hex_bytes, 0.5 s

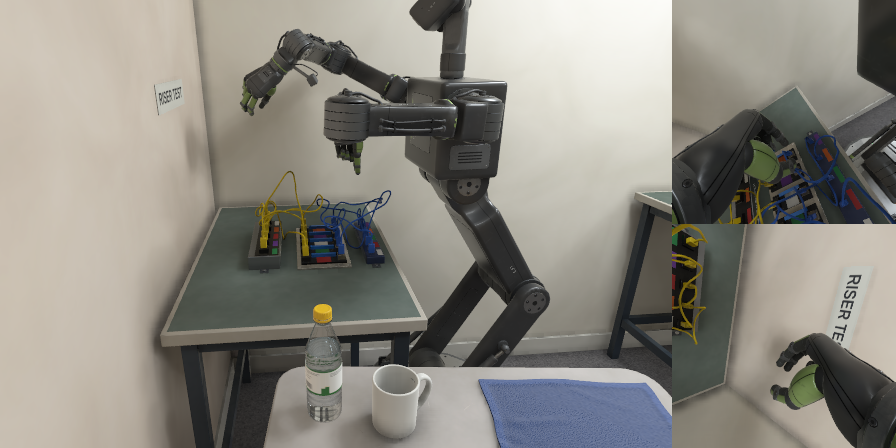R -239 147 1381, -37 69 62, -69 25 -68, 29, tips 15 25 125, 24 68 126, 6 69 126, -10 40 66, -21 39 60. L 60 320 1321, 11 99 -2, 9 -3 -100, 12, tips 15 -28 124, 16 -65 125, 6 -44 75, -10 -40 66, -22 -39 59. Base. Camera 553, 0 35 94, 100 1 0

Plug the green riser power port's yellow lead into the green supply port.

8028037FC800800800B308008008008008008008008008008008008008008008006C49F2550800800800E12800800800800800800800800800800800800800800800800800800
